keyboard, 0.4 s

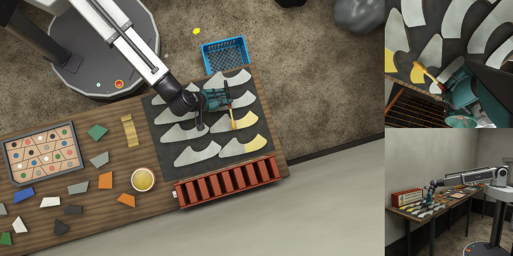R 120 1271 209, 94 29 19, -31 95 8, 6, tips 16 36 122, 21 59 122, 4 56 123, -12 52 119, -28 55 107. Base. Camera 2144, 0 100 9, 100 0 0

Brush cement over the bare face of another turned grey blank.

> a79 r11 s47 i1 e1 x6
